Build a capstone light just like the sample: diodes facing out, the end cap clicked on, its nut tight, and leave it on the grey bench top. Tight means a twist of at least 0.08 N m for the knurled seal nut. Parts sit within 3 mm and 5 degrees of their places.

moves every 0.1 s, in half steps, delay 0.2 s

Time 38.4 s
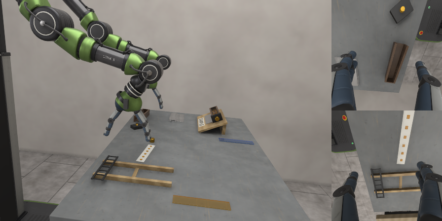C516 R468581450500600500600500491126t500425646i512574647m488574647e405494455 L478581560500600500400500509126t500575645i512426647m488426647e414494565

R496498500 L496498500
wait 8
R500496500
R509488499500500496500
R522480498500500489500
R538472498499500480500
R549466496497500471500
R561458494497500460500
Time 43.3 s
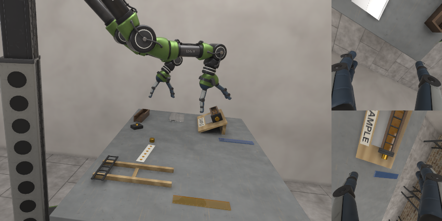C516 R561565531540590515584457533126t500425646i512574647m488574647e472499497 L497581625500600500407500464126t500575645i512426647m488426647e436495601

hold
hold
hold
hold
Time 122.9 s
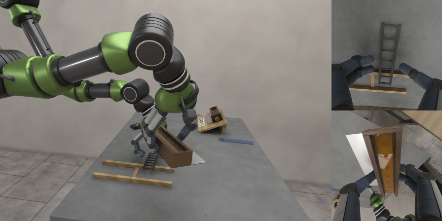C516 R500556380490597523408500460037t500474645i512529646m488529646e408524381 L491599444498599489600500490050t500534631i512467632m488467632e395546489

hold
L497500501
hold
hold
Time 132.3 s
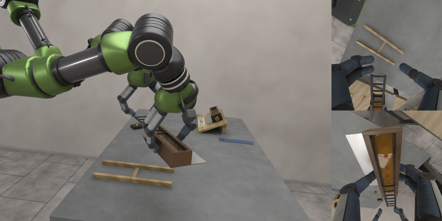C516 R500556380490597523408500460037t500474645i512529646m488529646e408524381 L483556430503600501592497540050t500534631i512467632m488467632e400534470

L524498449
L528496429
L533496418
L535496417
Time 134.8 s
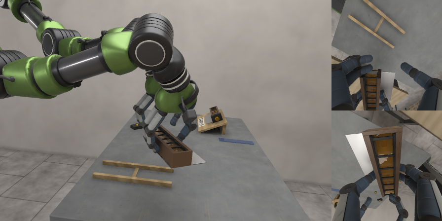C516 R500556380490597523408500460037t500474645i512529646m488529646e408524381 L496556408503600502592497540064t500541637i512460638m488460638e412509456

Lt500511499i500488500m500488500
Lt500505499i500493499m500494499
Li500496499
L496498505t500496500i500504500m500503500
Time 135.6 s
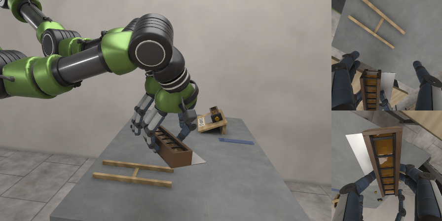C516 R500556379490597523408500460037t500474645i512529646m488529646e408524381 L496556409503600502592497540115t500567646i512435647m488435647e412510456

L474504587500496500500t500489500i500511500m500510500
L471506605499494502500t500488500i500512500m500512500
L467510625499494502500t500488500i500511500m500511500
L465514641499492502500t500496500i500503500m500503500
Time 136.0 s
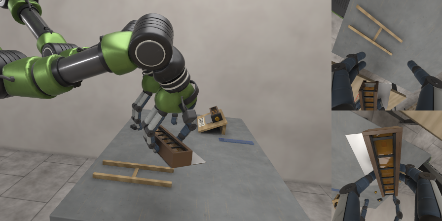C516 R500556380490597523408500460037t500474645i512529646m488529646e408524381 L493557420503600501591497541090t500554645i512448647m488447647e408520462

L463516653499492502500t500498500i500502500m500502500
L461518661501490503500t500497500i500503500m500502500
L463520664501488503500t500491500i500507500m500507500
L463522664501488503500t500498500i500501500m500501500
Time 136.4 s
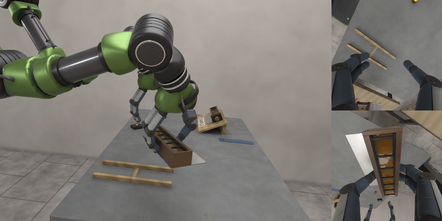C516 R500556380490597523408500460037t500474645i512529646m488529646e408524381 L487559444502600500589498545076t500547646i512454647m488454647e402535475

L463524664499488502500t500493500i500505500m500506500
L463524664499488502500t500502500i500499500m500499500
Rm500476492 L463528662500488500500i500499500
L465530663502488501500t500504500m500498500
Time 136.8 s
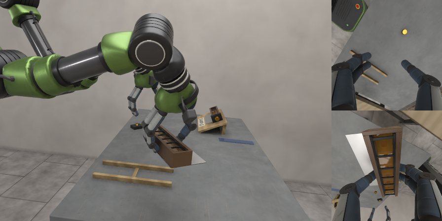C516 R500556380490597523408500460037t500474645i512529646m488529646e408524381 L482563468501600500586499551067t500542646i512458647m488458647e395546490

L463534662501490503500
L464536660501490503500
L466540656499492502500
L467546646500492500500
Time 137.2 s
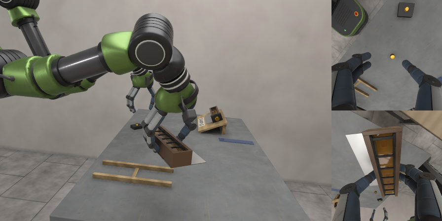C516 R500556380490597523408500460037t500474645i512529646m488529646e408524381 L476569499500600500582500557069t500544646i512458647m488457647e386552502

L470550628
L476552604
L483550575
L488546547
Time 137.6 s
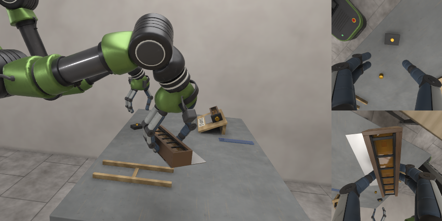C516 R500556380490597523408500460037t500474645i512529646m488529646e408524381 L471577524500600499580500560069t500544646i512458647m488457647e378556510

L493530523
hold
hold
L497500501
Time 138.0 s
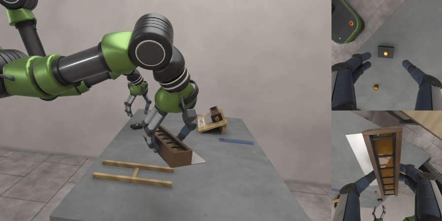C516 R500556380490597522408500460037t500474645i512529646m488529646e408524381 L469584532500600500580500560069t500544646i512458647m488457647e374557513

L497500501500498500500
hold
hold
L498512499
L496528500500502500500
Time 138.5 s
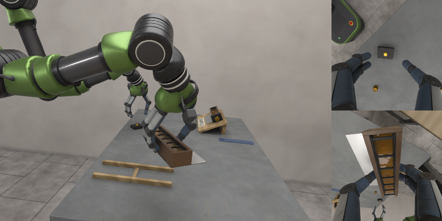C516 R500556380490597522408500460037t500474645i512529646m488529646e408524381 L469585532500600500579500561069t500544646i512458647m488457647e373557513

L496546500
L495554502
L496554500
L496548500
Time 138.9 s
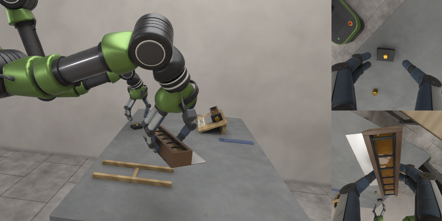C516 R500556380490597522408500460037t500474645i512529646m488529646e408524381 L469590532500600500580500560069t500544646i512458647m488457647e372558513

L496536500501502498500
L497526501
L497514501
hold
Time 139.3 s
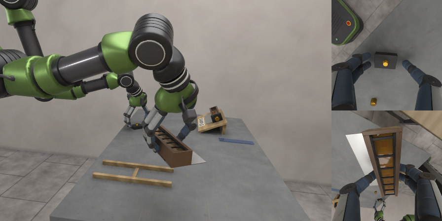C516 R500556380490597522408500460037t500474645i512529646m488529646e408524381 L469598532500600500580500560069t500544646i512458647m488457647e370558512

hold
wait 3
L498500499
L499500497
hold
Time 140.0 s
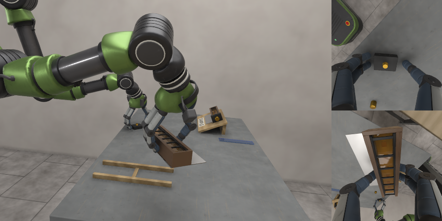C516 R500556380490597522408500460037t500474645i512529646m488529646e408524381 L469600532500600500580500560069t500544646i512458647m488457647e369558512

L498498499
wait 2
Lt500495500i500505500m500505500
hold
Lt500495500i500505500m500505500
Lt500495500i500505500m500505500
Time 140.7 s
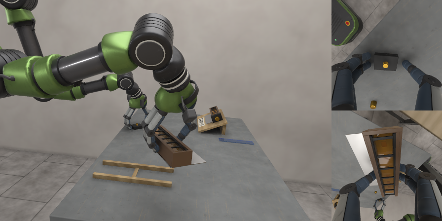C516 R500556380490597522408500460037t500474645i512529646m488529646e408524381 L469600532500600500580500560068t500543646i512458647m488458647e369558512

Lt500495500i500505500m500505500
Lt500495500i500505500m500505500
Lt500495500i500505500m500505500
Lt500495500i500505500m500505500
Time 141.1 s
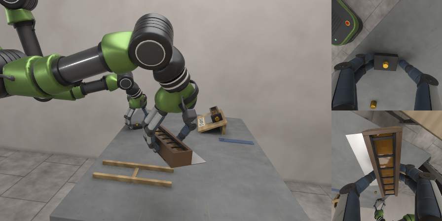C516 R500556380490597522408500460037t500474645i512529646m488529646e408524381 L469600532500600500580500560054t500536646i512465647m488465647e369558512

Lt500495500i500505500m500505500
Lt500494499i500504499m500504499
Lt500482495i500513497m500513497
Lt500471489i500522493m500522493
L497496501t500469488i500524493m500525493
L497490501t500469488i500526492m500526492
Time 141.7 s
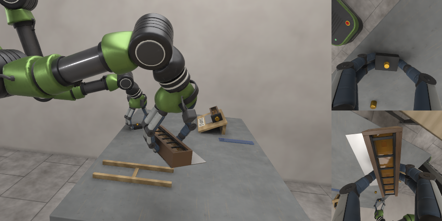C516 R500556380490597522408500460037t500474645i512529646m488529646e408524381 L469600532500600500580500560046t500532646i512469647m488468647e369558512

L497484501t500470489
L497476501
L498468499
L498462499
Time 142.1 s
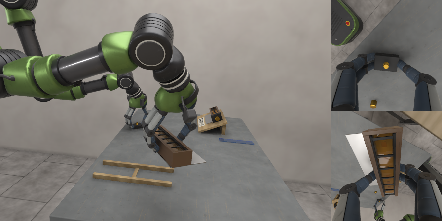C516 R500556380490597522408500460037t500474645i512529646m488529646e408524381 L469599532500600500580500560044t500530645i512469646m488468647e369558512

L499452491
L500440478
L504428452498500499500
L506420421496500499500
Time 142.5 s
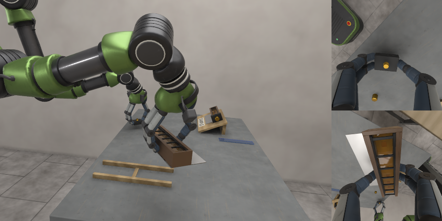C516 R500556380490597522408500460037t500474645i512529646m488529646e408524381 L469593531500600500580500560044t500530645i512469646m488468647e370558512

L510418394489504496500
L511420375478508491500
L512426367464512488500
L512432363457514485500
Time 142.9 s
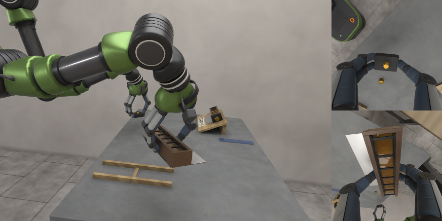C516 R500556380490597522408500460037t500474645i512529646m488529646e408524381 L470580520502600498580500559044t500530645i512469646m488468647e375557510

L513436361450516480500
L513440361446518478500
L513444359442520477500
L512448356441520476500
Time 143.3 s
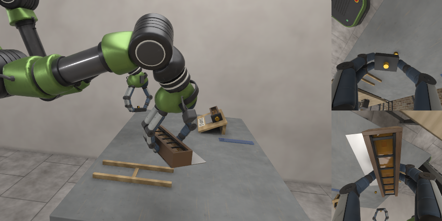C516 R500556380490597522408500460037t500474645i512529646m488529646e408524381 L473568496509597476585505552044t500530645i512469646m488468647e377556507

R492492499502502501500 L512450356441520476500
R483490495506506502500 L513452354439520476500
R471484491516516504500 L515456355439520474500
R460482486525526508500 L516458353441518474500
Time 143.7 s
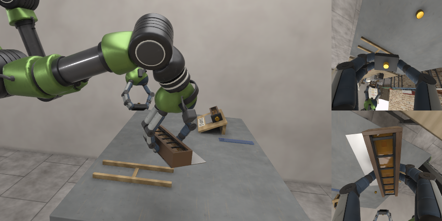C516 R500556380490597523408500460037t500474645i512529646m488529646e408524381 L476559470516582445591509540044t500530645i512469646m488469647e376556506

R454480486530530510500 L516462353442518477500
R453480483532532511500 L517464350446516478500
R458482487527526509500 L518468352450516480500
R466484488519518506500 L517472354455512482500
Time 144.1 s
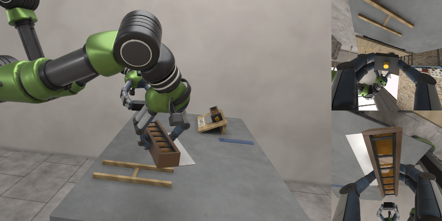C516 R495554378490593535404500472037t500474645i512529646m488529646e404527378 L479551444518556419596506526044t500530645i512469646m488469647e375557503

R474486494509510504500 L517478367465510486500
R484490498504504501500 L514484383478506491500
L512492406
L508498426494500498500
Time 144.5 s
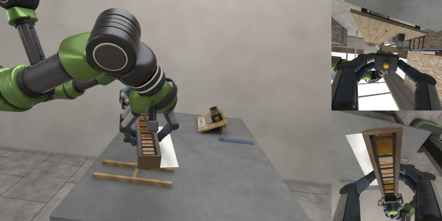C516 R489552376491587548401499484037t500474645i512529646m488529646e400532376 L482546418515531406599502516044t500530645i512469646m488469647e379555498

L505500450
hold
L499498493
hold
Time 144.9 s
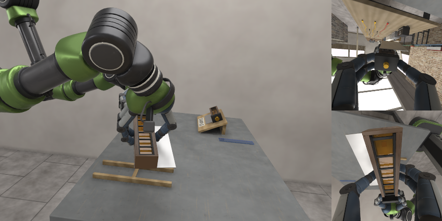C516 R488552376491587549401499485037t500474645i512529646m488529646e399532376 L484545404514526404599501515044t500530645i512469646m488468647e383552492

hold
hold
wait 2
L498498506
hold
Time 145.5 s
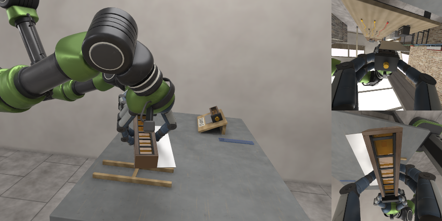C516 R488552376491587549401499484037t500474645i512529646m488529646e399532376 L484545402514526404599501515044t500530645i512469646m488468647e383552492

hold
hold
hold
L503496497506510502500
L507494492512520507500
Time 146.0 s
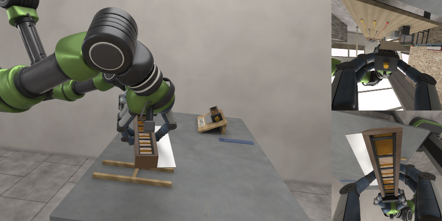C516 R488552376491587549401499484037t500474645i512529646m488529646e399532376 L484545403514526404599501515044t500530645i512469646m488468647e383552492

L509492488516524509500
L506494491516520509500
L503496493
L499498493
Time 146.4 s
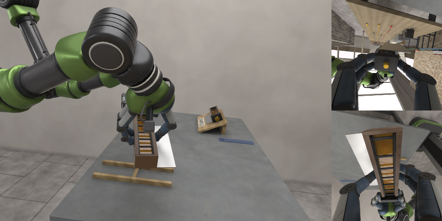C516 R488552376491587549401499485037t500474645i512529646m488529646e399532376 L485545401504533406600504505044t500530645i512469646m488468647e389549490

L495500496502502501500
L492502499
L493504501500498500500
L493504501498496499500
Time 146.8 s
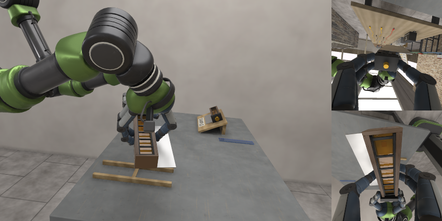C516 R488552376491587549401499484037t500474645i512529646m488529646e399532376 L485545400499536407600506502044t500530645i512469646m488468647e392547488

L494504500493494497500
L494504500487492495500
L493504497485490494500
L494502498483488493500
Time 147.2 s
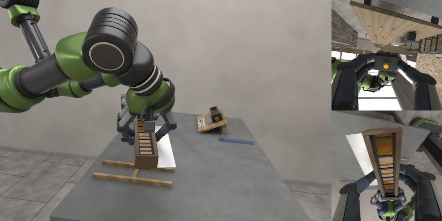C516 R488552376491587549401499484037t500474645i512529646m488529646e399532376 L485546399502534406600505504044t500530645i512469646m488469647e391548488

Rt500527489m500475491 L495500496485490494500
L497500497489492496500
L499498497
hold
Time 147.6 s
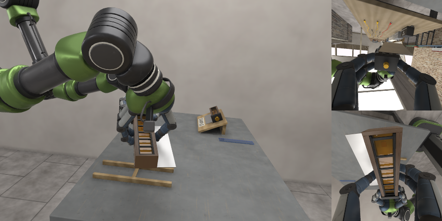C516 R488552376491587549401499484037t500474645i512529646m488529646e399532376 L484547398508526404600502509044t500530645i512469646m488469647e387550490

hold
L497498503498500499500t500471490i500527492
hold
L497498503
hold
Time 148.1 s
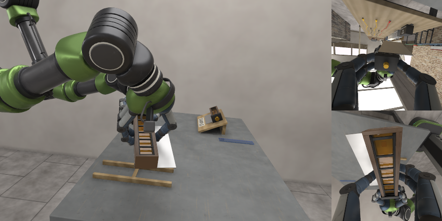C516 R488552376491587549401499484037t500474645i512529646m488528646e399532376 L485547398510524403599502511044t500530645i512469646m488469647e386551490

hold
L499498497
L499500493
L499502487
L500502485
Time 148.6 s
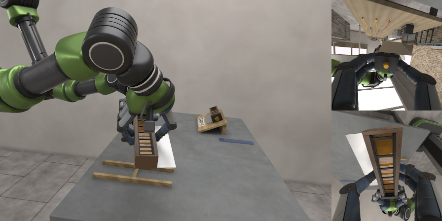C516 R488552376491587549401499485037t500474645i512529646m488528646e399532376 L485547398510523403599502511044t500530645i512469646m488469647e386551490

L499502482
L499504482
hold
Rt500529487i500477493m500477493 L497502486500500500500
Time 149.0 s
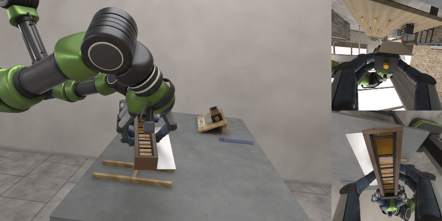C516 R488552375492587548401499485037t500474645i512529646m488528646e399532375 L485547396511523403599502511044t500530645i512469646m488469646e386550489

hold
L497500490t500470489i500525493
L494498498
L494496504
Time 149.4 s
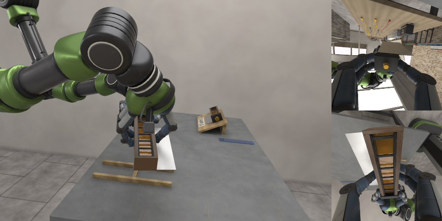C516 R488552374492587548401499485037t500474645i512529646m488528646e399532375 L485548396511523403599502511044t500530645i512469646m488468646e386550489

L494496510
L494494515
L494494515
L495494513
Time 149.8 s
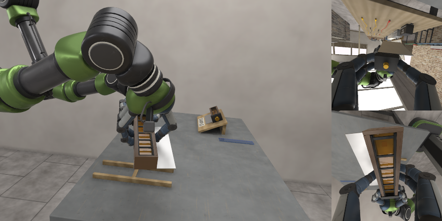C516 R488552375491587548401499485037t500474644i512529646m488529646e399532375 L485547397511523403599501511044t500530645i512469646m488468646e386550489

L496496511
L496496509
hold
hold
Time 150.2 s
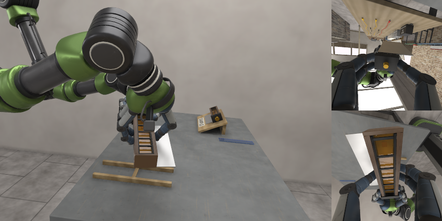C516 R488551376491587549401499484037t500474644i512529646m488529646e399532376 L484547398511523403599502511044t500530645i512469647m488468647e385551490

L497496501
L499498497t500477492i500520495m500520495
L498498495t500492498i500507499m500507499
Lt500501500i500499500m500499500
Lt500502500i500498500m500498500
L497498503t500503500i500497500m500497500
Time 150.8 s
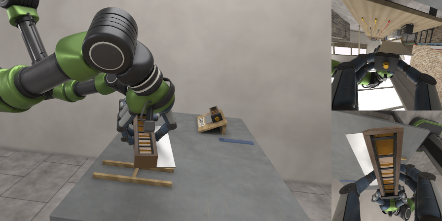C516 R488552376491587549401499485037t500474644i512529646m488529646e399532376 L485547398511523403599501511045t500531644i512468647m488468647e386551490

L498498506t500503500i500496500m500496500
L497496507t500510501i500492500m500492500
L496496509
L495494513
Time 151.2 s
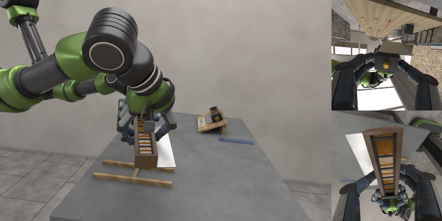C516 R488552376491587549401499484037t500474644i512529646m488529646e399532376 L485547397511523403599502511053t500535645i512464647m488464647e386551490

L494492521m500498500
L493490529
L493488534
L493488534
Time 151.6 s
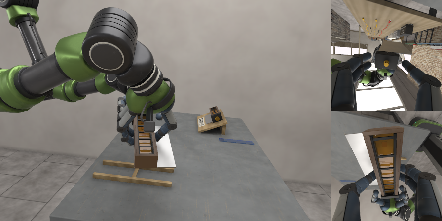C516 R488552376491587549401499484037t500474644i512529646m488529646e399532376 L484547400511523403599502511067t500543646i512459647m488458647e385551490

L494490526
hold
hold
L497498501
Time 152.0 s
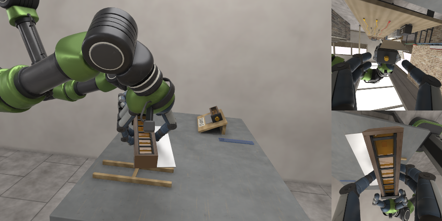C516 R488552376491587549401499484037t500474644i512529646m488529646e399532376 L484545405511523403599502511067t500543646i512458647m488458647e384552493

hold
B500501500
B501508500
B503521500
B505536500
B507549500
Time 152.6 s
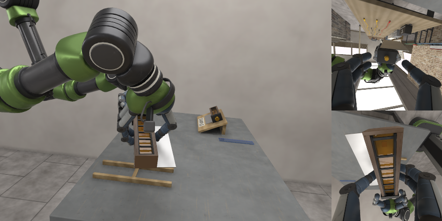C516 R488552376491587549401499484037t500474644i512529646m488529646e399532377 L484545405511523403599502511067t500543646i512458647m488458647e384552494

B509557500
B509561500
B509559500
B508553500
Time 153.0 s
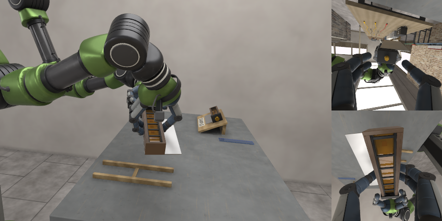C516 R493551395491587549401499485037t500474644i512529646m488529646e404532395 L488545424511523403599502511067t500543646i512458647m488458647e388552512

B506543500
B504530500
B502514500
hold
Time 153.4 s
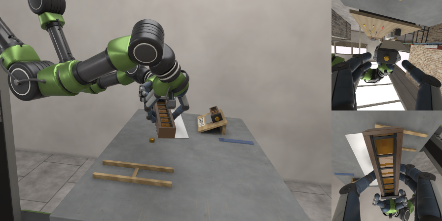C516 R499551417491587548401499484037t500474644i512529646m488529646e410532416 L494545446511523403599502511067t500543646i512458647m488458647e394552533

hold
hold
hold
hold
